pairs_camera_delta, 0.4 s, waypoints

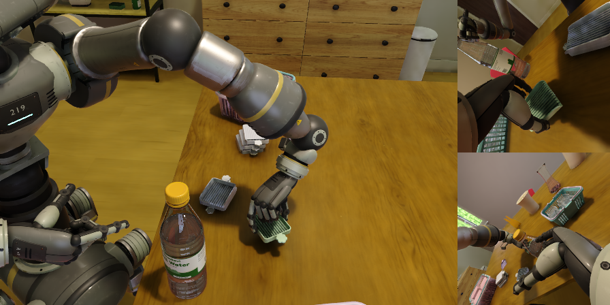R -193 80 528, 42 -43 80, 84 51 -17, 61, tips 13 -11 103, 13 89 104, 5 37 62, -9 34 56, -18 32 50. L 85 145 754, 12 90 41, 89 -28 35, 40, tips 13 -4 105, 12 -76 105, 5 -38 53, -8 -35 47, -18 -35 42. Camera 626, 0 -79 -61

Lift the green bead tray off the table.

R: position x=+0 y=+0 z=+0 grip=-1 thumb thumb_x=+0 thumb_y=+0 thumb_z=+0 index index_x=+1 index_y=+0 index_z=+0 middle middle_x=+0 middle_y=+0 middle_z=+1 ring ring_x=+0 ring_y=+0 ring_z=+0 little little_x=+0 little_y=+0 little_z=+0 | L: position x=-4 y=-4 z=+6 rotation rx=-0.1 ry=-13.8 rz=-10.7 grip=-15 thumb thumb_x=+0 thumb_y=-13 thumb_z=+0 index index_x=+1 index_y=+12 index_z=+0 middle middle_x=+0 middle_y=+0 middle_z=+0 ring ring_x=+0 ring_y=+0 ring_z=+0 little little_x=+0 little_y=+0 little_z=+0
